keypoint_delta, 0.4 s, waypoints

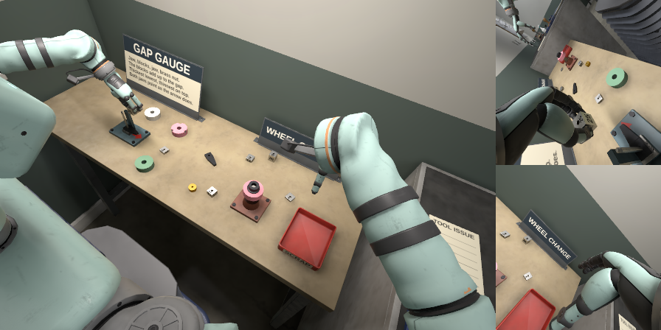R 193 412 321, 0 100 0, 56 0 83, 81, tips 13 -10 103, 18 89 104, 3 90 105. L -334 554 660, 9 98 15, -87 0 50, 19, tips 13 -24 104, 18 -55 105, 3 -56 105. Base. Camera 1507, 6 78 63, 100 -8 0

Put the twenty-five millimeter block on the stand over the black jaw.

R500500500 L454503513512500492486500506t501486496i499511497m500504499 B500500500
